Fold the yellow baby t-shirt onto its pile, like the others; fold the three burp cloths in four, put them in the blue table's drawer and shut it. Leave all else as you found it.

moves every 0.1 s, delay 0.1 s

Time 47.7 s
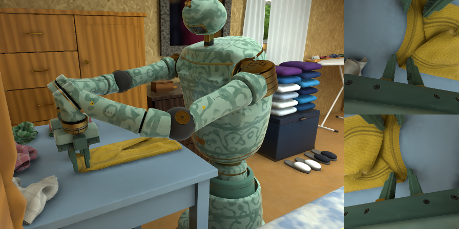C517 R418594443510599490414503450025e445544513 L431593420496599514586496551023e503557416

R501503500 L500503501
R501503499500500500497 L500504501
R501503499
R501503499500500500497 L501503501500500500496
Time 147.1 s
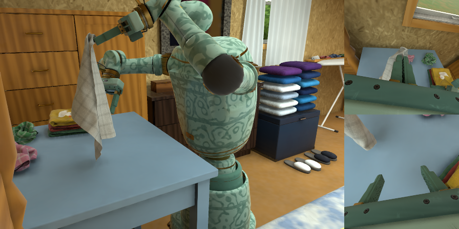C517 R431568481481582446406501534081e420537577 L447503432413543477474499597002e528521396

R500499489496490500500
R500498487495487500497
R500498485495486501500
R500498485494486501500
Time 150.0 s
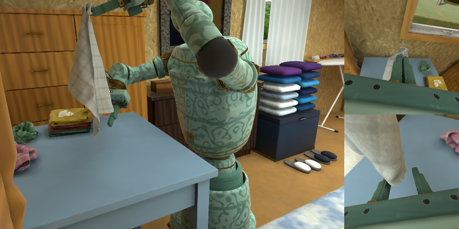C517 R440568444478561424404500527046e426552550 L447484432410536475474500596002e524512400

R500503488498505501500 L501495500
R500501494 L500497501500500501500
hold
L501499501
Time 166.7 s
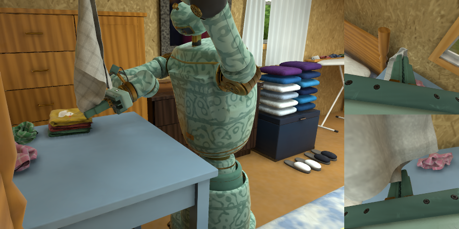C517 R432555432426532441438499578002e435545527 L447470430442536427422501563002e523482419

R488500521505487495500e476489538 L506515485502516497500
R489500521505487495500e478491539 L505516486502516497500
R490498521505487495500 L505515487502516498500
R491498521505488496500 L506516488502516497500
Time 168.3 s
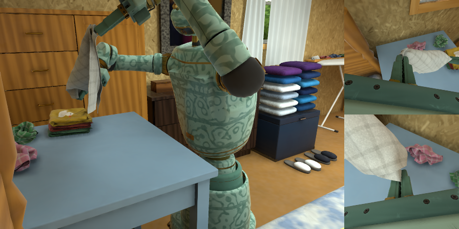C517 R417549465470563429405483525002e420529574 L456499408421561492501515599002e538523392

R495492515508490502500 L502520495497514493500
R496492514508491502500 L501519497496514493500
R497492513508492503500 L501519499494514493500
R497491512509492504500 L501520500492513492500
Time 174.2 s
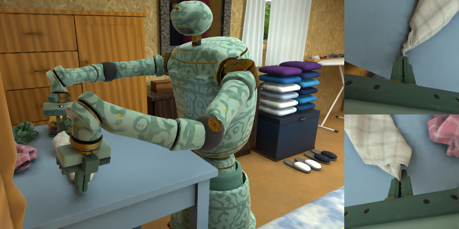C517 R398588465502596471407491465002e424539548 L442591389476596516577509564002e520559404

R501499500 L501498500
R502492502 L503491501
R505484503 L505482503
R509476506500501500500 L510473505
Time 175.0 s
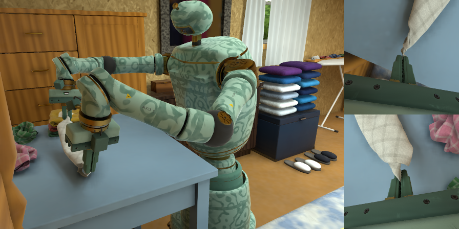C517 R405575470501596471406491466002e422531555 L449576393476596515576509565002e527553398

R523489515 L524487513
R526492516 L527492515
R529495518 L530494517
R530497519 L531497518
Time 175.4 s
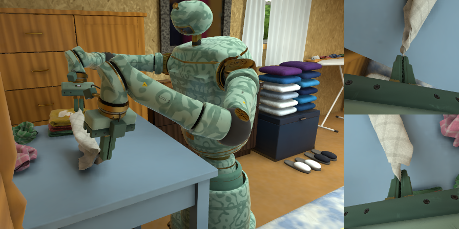C517 R414571475501596471406491466002e421528561 L458572398476596515576509565002e534552395

R528501518 L530501517e528503494
R526508516 L527508516e526508496
R525516516 L525516515
R524520515 L525521515
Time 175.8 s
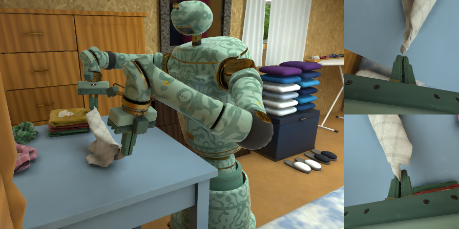C517 R425573482502596471406491466002e420528569 L470574404476596515576509565002e546553392

R524520515 L525522515
R524519514 L525521514
R523518514 L524521513501500500500
R522517512 L522519512
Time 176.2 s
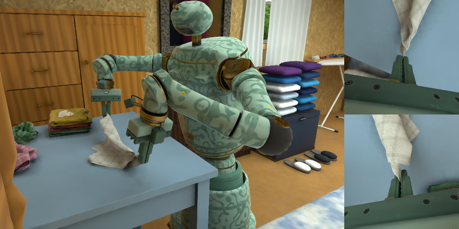C517 R436583489502596471406492466002e420533575 L481584411476596515576509565002e561557393

R519515511 L519517511
R515511509 L515513509
R511508507 L511509506
L506504503
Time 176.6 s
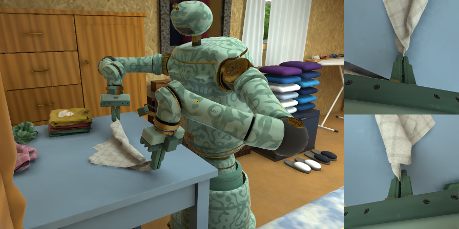C517 R442588492502596471406492466002e420535577 L487590415476596516576509565002e568558394

R502501501
L500500500
hold
hold
hold
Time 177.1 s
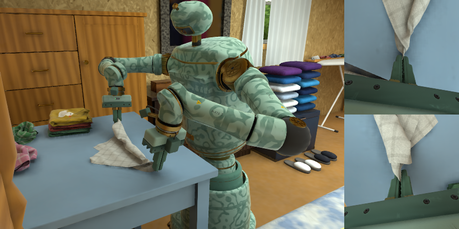C517 R443588492502596471406492466002e420535577 L487591415476596516576508565002e569558394

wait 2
L502493498498502499527
L501485496496503497528
L496478497495504497500
L488474501496504497500
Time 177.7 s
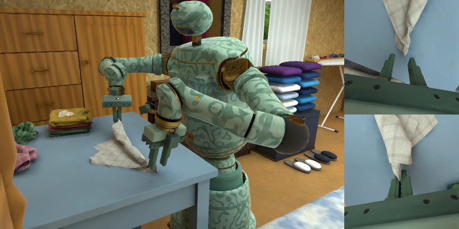C517 R443588492502596471406492466002e420535577 L487586414479597512578509561030e565555392

L479473508496504497500
L472474514496503497500
L467480517496503498500
L466487517497503498500
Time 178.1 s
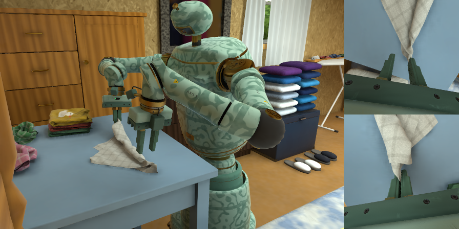C517 R443588492502596471406492466002e420535577 L476576418484598508582509557030e547551392

L466494517498503498500e455498510
L466498517499502499500e458501513
L465500517499502499500e460501515
L464501517498502499500e460500517
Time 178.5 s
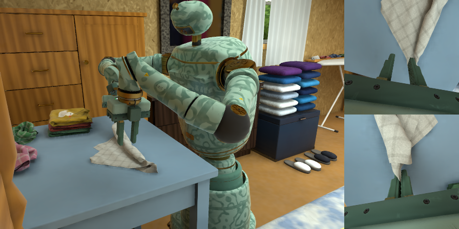C517 R443588492502596471406492466002e420535577 L463574424487599507584507554030e533550395

L464502518498502499500
L464504518499502499500
L467504518499502499500
L471505517499502499500
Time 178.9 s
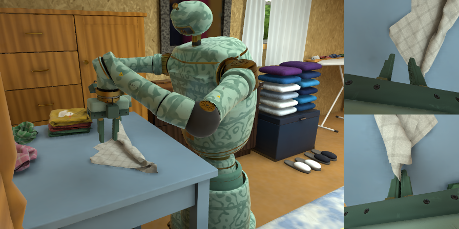C517 R443588492502596471406492466002e420535577 L447576432490599505586505551030e513549405

L477510515499502497500
L483515512500501496500
L489517508500500496500
L493515505
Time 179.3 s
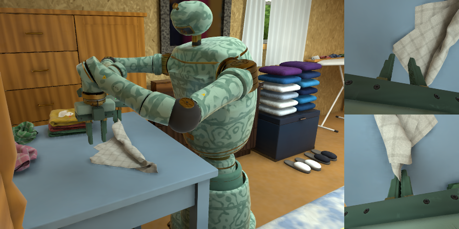C517 R443588493502596471406492466002e420535577 L439580437496600505587501550030e506549411

L497509503500500499500
L500503502
hold
hold
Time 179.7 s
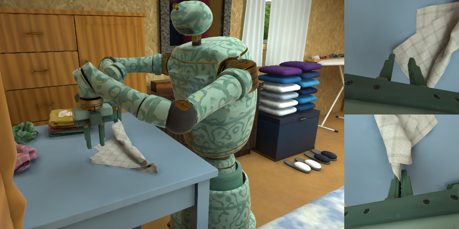C517 R443588492502596471406492466002e420535577 L438583438498600505587500550030e504551413

L499503498499499500500
L497507496498499499500e498507505
L497512495497500499500
L497516494496500499500
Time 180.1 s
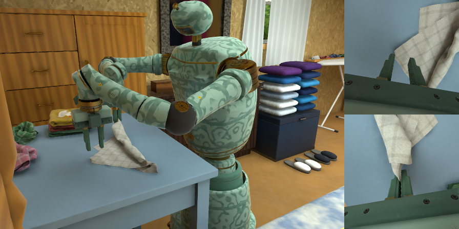C517 R443588493502596471406492466002e420535577 L437586436499600502586500550030e503553415

L498517496497500499500
L500515498
L500512499
L500508499
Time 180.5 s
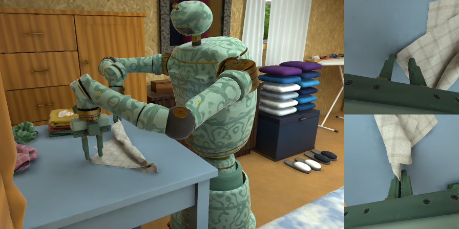C517 R443588492502596471406492466002e420535577 L436593435500600500586500550030e503557416

L501504501
L501501501
hold
hold
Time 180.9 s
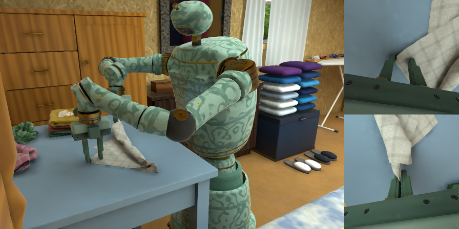C517 R443588492502596471406492466002e420535577 L436594435500600500586501550030e503558417

L500499500
L500500500
L500501500
L501502500
L501503500
L501503500
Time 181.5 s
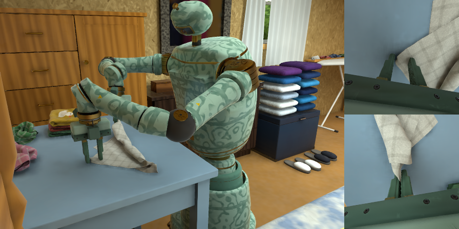C517 R443588492502596471406492466002e420535577 L436595435500600500586501550030e503559417

L501504500
hold
L502503501500500499495
hold
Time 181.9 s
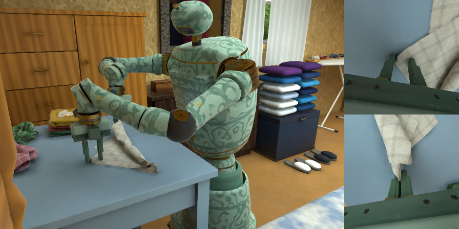C517 R443588493502596471406492466002e420535577 L436595435500600500586500550025e503559417

L502503501500500500495
hold
L502502501500500500495
L503502501
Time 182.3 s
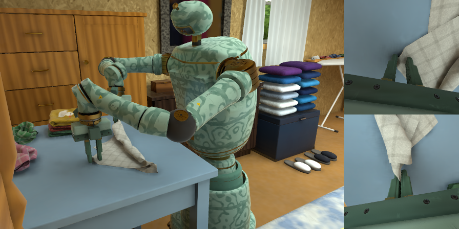C517 R443588493502596471406492466002e420535577 L437595435500600500586500550015e504559417

L503503501500500500496
hold
L502502501500500500497
L502503501
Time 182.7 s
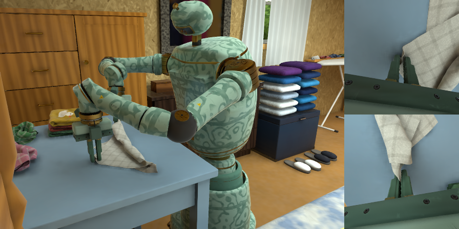C517 R443588493502596471406492466002e420535577 L437595436500600500586500550004e504559416

L502503501500500500495
hold
hold
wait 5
R499494499500500501500 L502495498501500501500
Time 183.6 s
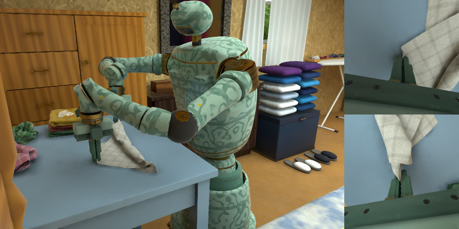C517 R443588493502596471406492466002e420535577 L438595436499600500586500550003e504559416

R497488497 L503485496502501502500
R496481494500499501500 L504473492504501505500
R494477492500498501500 L505465490505500506500
R492473490500497502500 L506462488506500507500
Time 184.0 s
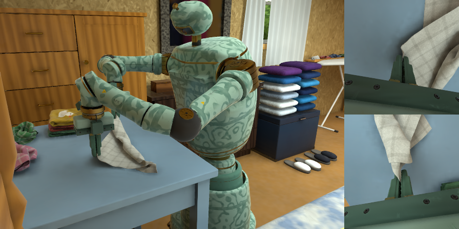C517 R441581490501596471407490465002e420531575 L439585433493600505587503550003e508555411

R490472489 L506462487506500507500
R489470486499498502500 L507462485506500507500e513488486
R487469484499498502500 L508462483506500508500
R485467482499498502500 L509464482506500508500
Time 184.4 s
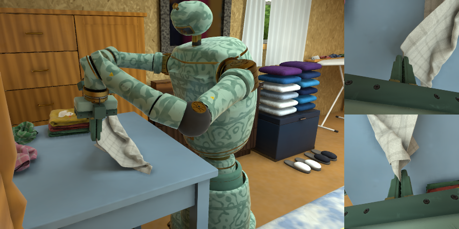C517 R436569485500596471408488462002e420524571 L442570427482598513586509550003e513549405

R484467481499498503500 L509464480505500508500
R484467481499498503500 L508464481505500507500
R484466482499498503500 L508464482505500507500
R484465483498499503500 L507464484505499508500
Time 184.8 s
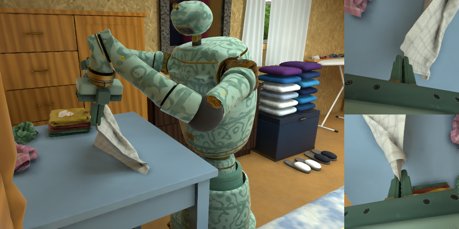C517 R429555477497595470410484459002e422517563 L445555419472594520585514551003e520544400

R485465484498499503500 L505465486504499507500e507490495
R486465485498499503500 L504464488503499506500
R486464486498500503500 L503465489502499506500
R486463487498500503500 L503464490502499506500
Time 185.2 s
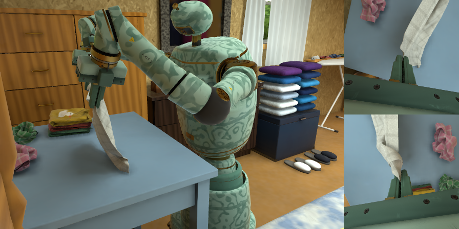C517 R423541470494594467411480459002e425510557 L447540413463590524582520553003e522538398

R487463487498500503500 L502464491502499505500
R488465488498500503500 L501467492502499505500
R490468490498500503500 L500471494501499505500
R493475493499500503500 L500477495501499504500
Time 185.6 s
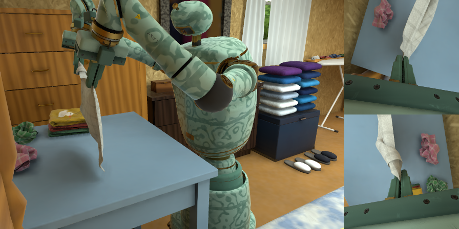C517 R417526465491593465412476459002e429503551 L447527410456586526580524555003e523530397

R495482495 L500483498501499503500
R497490498 L500490499
hold
hold
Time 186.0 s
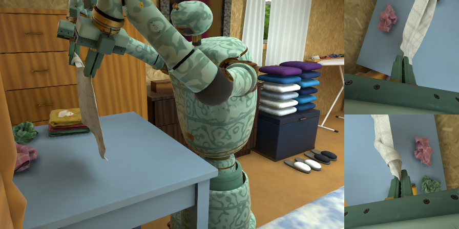C517 R416521464489593465412474459002e431500548 L447522409454584527579525556003e522527398

hold
hold
hold
hold
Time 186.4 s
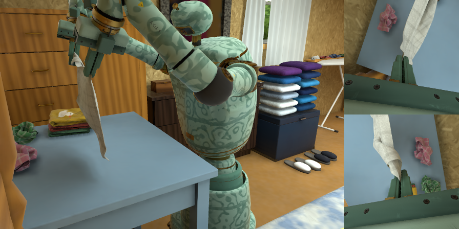C517 R416521464489593465412474459002e431501548 L447522409454584527579526556003e522528398

hold
hold
hold
R500499500
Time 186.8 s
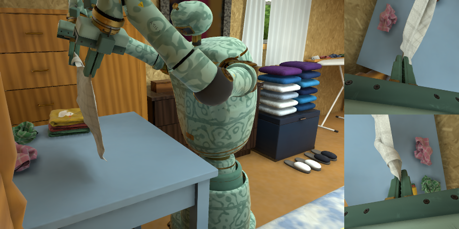C517 R416522464489593465412474459002e431501548 L447522409454585527579526556003e522528398

hold
hold
hold
hold
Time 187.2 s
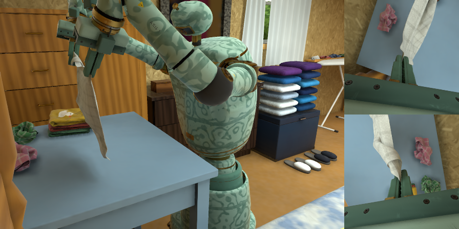C517 R416521464489593465412474459002e431501548 L447522409454585527579525556003e522528398

hold
hold
hold
hold
hold
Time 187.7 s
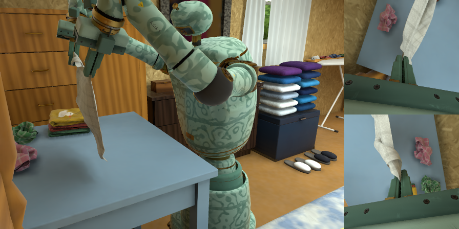C517 R416521464489593465412474459002e431501548 L447522409454585527579525556003e522528398

hold
hold
hold
hold
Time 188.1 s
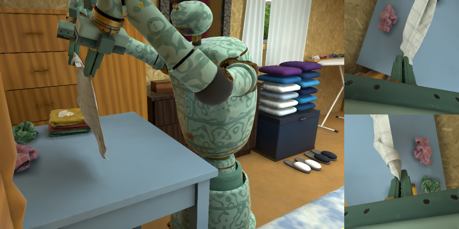C517 R416521464489593465412474459002e431501548 L447522409454585527579525556003e522528398

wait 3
R505505504 L506503503499500500500
R510511507499500500500 L511507505e509508495
R515518511 L518511508499499499500e513512493
R519522514 L522515510498499498500
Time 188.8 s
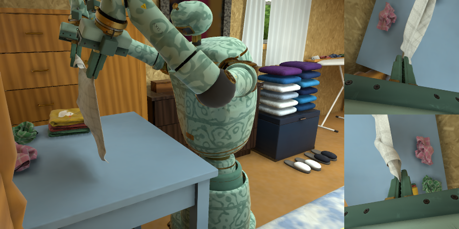C517 R418525465489593464412474460002e429503552 L450524410454585526579526556003e526531396

R520526515 L523518510498499498500
R520527514 L522520510498500498500
R520529513 L522523510499500497500
R519530512501500498500 L521525511499500497500
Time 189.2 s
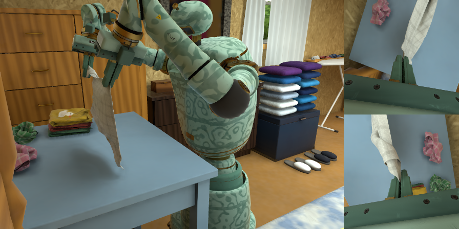C517 R426536471489592464412474460002e425508560 L459532415455587522579526556003e534536393

R518530512 L520527510500500497500
R518531512501500498500 L519529509500500497500
R518530511 L519530509500500497500e518519498
R518531511501499498500 L519531510499499497500e518520499
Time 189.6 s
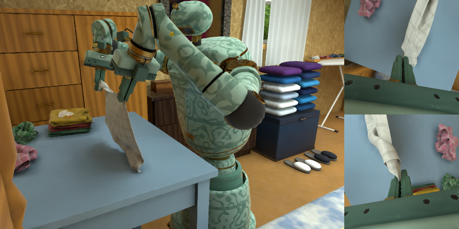C517 R433547475491593464412476460002e423512563 L466542418458588522579524556003e541541391

R518531511 L519531509499499497500
R518530511501500498500 L518531509500500497500
R517528511502500498500 L518531509500500497500
R517528511502500497500 L518532510500500496500
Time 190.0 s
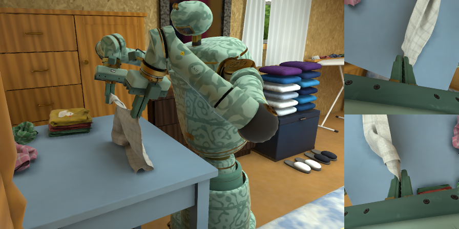C517 R440560479493593465411478459002e422518566 L473555422461590521580521556003e549549391

R517528510502500497500 L518531510500500496500
R518528510 L518531510500500497500e519515504
R518527510501500498500 L518531509500500497500e519516504
R517527510501500497500 L518531510501500496500e519513504
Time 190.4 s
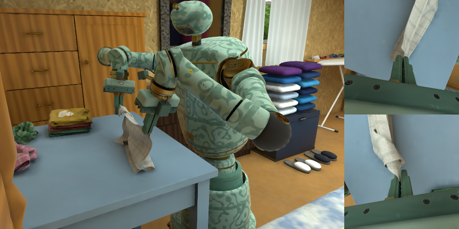C517 R448574484496595468411482459002e420525567 L482570427466592521581517556003e559557392

R517528510502500497500 L518532510501499496500e519512505
R517527510502499497500 L517531509501499497500
R517525509502500497500 L517529509501500497500
R514522508502500497500 L515525508502500497500
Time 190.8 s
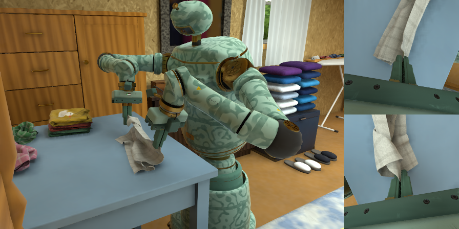C517 R455586488500595470410487458002e420532567 L489583431470593522581513557003e567561395

R511517506501500497500 L512520506501500497500
R508512505 L509514505501500498500
R505506503 L505507503
hold
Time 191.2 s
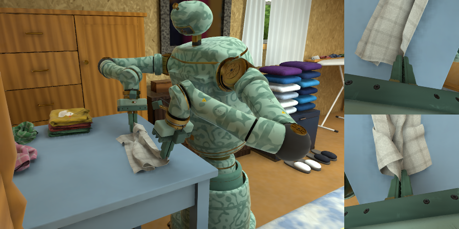C517 R459592490503596471410491458002e420536567 L493591433473593524581509557003e571563396

hold
hold
R499495503501500500527
R498490505503500500528
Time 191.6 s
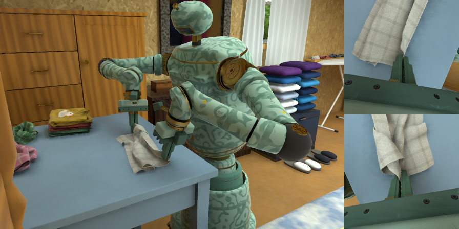C517 R459592490503596472410491458003e420536567 L493591433473593524581509557003e572563396

R497483507504499500500
R497478507506498500500
R497476507507498500500
R497476505507498500500
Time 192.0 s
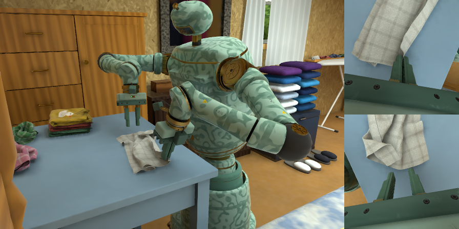C517 R458585493504597478410493456030e420530567 L493591433473593524581509557003e572563396

R497477505507498500500
R497480504507498499500
R498484503507498499500
R498489502505499499500
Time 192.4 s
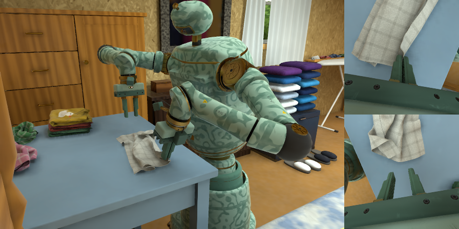C517 R457575495505599489412499453030e421519565 L493591433473593524581509557003e572563396

R499494501
R500498501501500500500
hold
hold
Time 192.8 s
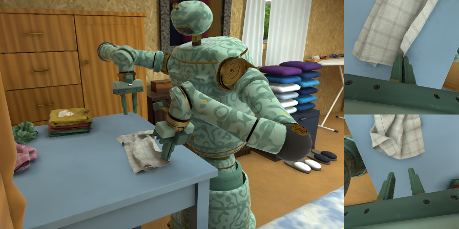C517 R456574495506599491412501453030e422517565 L493591433473593524581509557003e571563396

R499501496 L505491503502501499500
R497502492500499501497 L509482506504501499500
R496503491 L511477507505502499500
R496503491499499501500 L510477507506502499500e504488497
